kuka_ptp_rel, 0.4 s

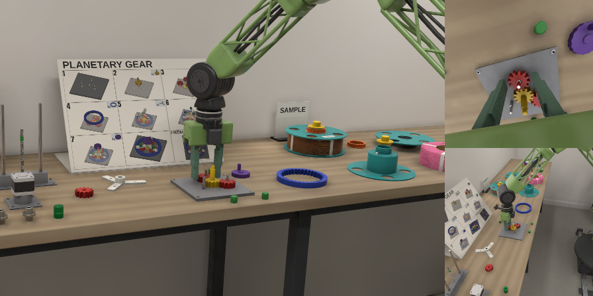R joints 6 45 90 0 44 31, 934 -86 19, 0 0 -100, -60 -80 0, 49. Torso joints 523. Base. Camera 183 1369 521, 42 -87 -25, -89 -45 6

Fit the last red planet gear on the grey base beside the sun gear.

PTP_REL {A1 -2.24, A2 -0.47, A3 -5.22, A4 0.02, A5 5.71, A6 6.23}
GRIP(55.2)
